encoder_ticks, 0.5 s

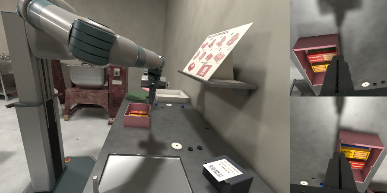R joints 65 47 -81 102 84 -62 -30, 595 -171 203, 5 42 -91, -99 15 1, 2. L joints 67 39 -78 85 93 -71 -57, 645 167 204, -6 -41 -91, 99 -12 -2, 2. Torso joints 879. Base. Camera 452 -927 461, 13 95 -28, 99 -12 6
2788,2587,1122,3210,3009,1344,1702,2,2806,2495,1158,3014,3111,1239,1402,2,879,0,0,2048

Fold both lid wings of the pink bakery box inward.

2776,2614,1104,3303,2879,1383,1928,0,2783,2547,1157,3121,3036,1315,1576,0,880,0,0,2048
